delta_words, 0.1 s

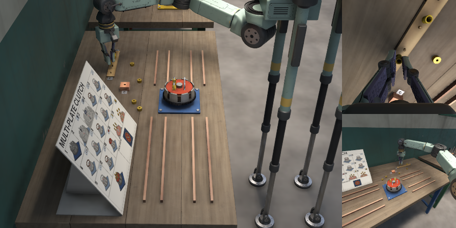R -268 996 1714, 0 100 0, 87 0 50, 11. Base. Camera 1052, -1 60 80, 100 1 0

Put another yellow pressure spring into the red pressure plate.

R right 31 up 20 near 23 ccw 6 close 3 B500500500
